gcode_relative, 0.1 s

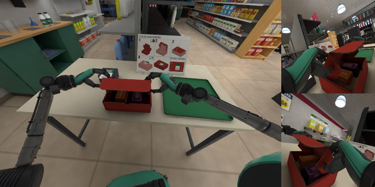R 508 -135 949, 38 68 -63, 68 25 69, 43, tips 15 22 123, 21 82 125, 4 77 125, -12 78 122, -27 80 109. L 564 87 949, 2 -77 -64, -50 54 -67, 29, tips 15 -33 122, 21 -79 126, 4 -76 124, -12 -79 122, -27 -81 109. Base. Camera 154 -15 1267, 69 -14 -71, -18 -98 3

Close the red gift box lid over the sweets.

T1 G91 G1 X-0.9 Y-2.0 Z-1.2 A-3.1 B-0.3 C2.1 S29.0
T1 M100 (thumb) -0.4 -1.3 0.7
T1 M100 (ring) 0.0 -1.8 0.0
T1 M100 (little) 0.0 -1.9 0.0
T2 G91 G1 X0.0 Y2.8 Z-0.9 A2.5 B-1.8 C-2.1 S31.4
T2 M100 (ring) 0.0 -1.0 0.0
